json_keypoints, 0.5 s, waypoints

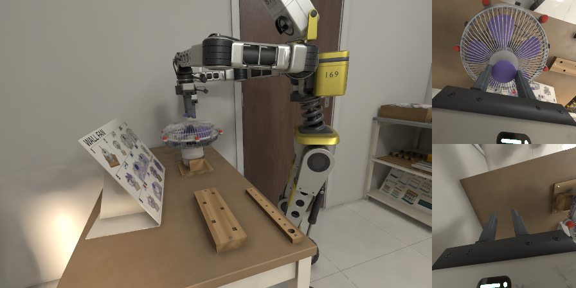R 599 -86 197, -1 0 -100, -56 83 0, 32. L 494 193 257, 0 -1 -100, -57 82 -1, 49. Base. Camera 101 1026 371, 30 -91 -28, -95 -30 -6
{"right": {"points": [599.8, -86.3, 317.3, 613.7, -108.0, 197.3, 584.3, -64.9, 197.4]}, "left": {"points": [493.3, 194.1, 377.2, 474.1, 221.9, 256.9, 513.5, 164.9, 257.4]}, "base": [0.0, 0.0, 0.000]}

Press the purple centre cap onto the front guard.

{"right": {"points": [599.5, -86.3, 316.9, 613.4, -108.0, 196.8, 584.0, -64.9, 197.0]}, "left": {"points": [493.1, 193.8, 367.3, 476.8, 217.5, 247.0, 510.6, 168.4, 247.6]}, "base": [0.1, -0.1, 0.000]}
